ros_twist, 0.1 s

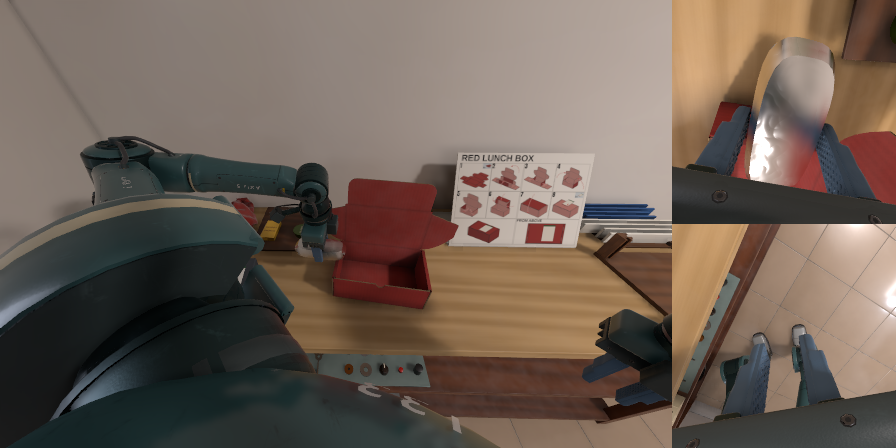R 458 -123 948, -1 1 -100, 2 -100 -1, 27. L 321 396 926, 14 11 -98, 75 64 17, 57. Base. Head 49 40. Camera 85 65 1344, 50 58 -64, 76 -65 0

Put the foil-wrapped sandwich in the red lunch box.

right_twist: {linear: {x: 0.000, y: 0.000, z: 0.000}, angular: {x: 0.00, y: 0.00, z: 0.00}}
right_gripper: {position: 0.027}
left_twist: {linear: {x: 0.168, y: -0.204, z: -0.007}, angular: {x: 0.00, y: 0.00, z: 0.00}}
left_gripper: {position: 0.054}
cmd_vel: {linear: {x: 0.000, y: 0.000}, angular: {z: 0.00}}
head: {pan: 0.00, tilt: 0.00}
